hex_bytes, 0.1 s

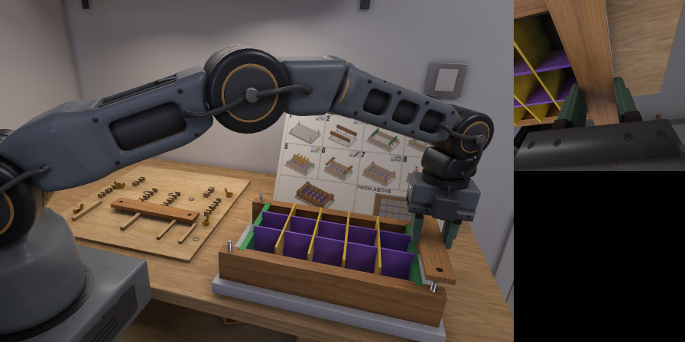R 306 335 510, 0 100 0, 96 0 -29, 39. Base. Camera 463, 0 39 92, 100 -1 0

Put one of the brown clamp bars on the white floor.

7F67FD82A800800800B11800800800
